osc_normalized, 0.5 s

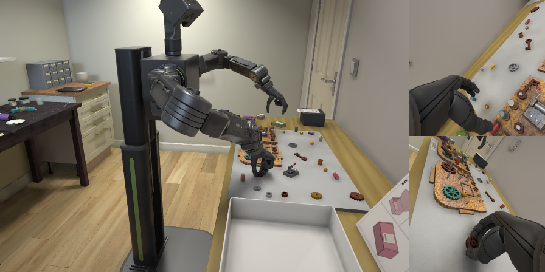R 400 -179 843, -1 1 -100, 71 71 0, 20, tips 12 20 105, 20 52 105, 5 54 105, -8 34 53, -18 33 48. L 481 280 949, 0 0 -100, -98 17 0, 58, tips 13 -4 105, 20 -75 106, 5 -75 106, -8 -33 55, -18 -33 49. Base. Camera 348 -1101 1314, -15 93 -35, 99 16 0

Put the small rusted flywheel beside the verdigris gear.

[-0.021, 0.064, 0.170, -0.005, 0.001, 0.297, 0.86, -0.004, -0.023, 0.010, 0.000, 0.000, 0.000, -0.004, 0.006, 0.002, 0.001, -0.001, -0.025, -0.001, 0.000, -0.016, -0.002, -0.001, 0.000, 0.000, 0.000, 0.000, -0.44, 0.000, 0.000, 0.000, 0.000, 0.000, 0.000, 0.000, 0.000, 0.000, 0.000, 0.000, 0.000, 0.000, 0.000, 0.000, 0.000, 0.000, 0.000]
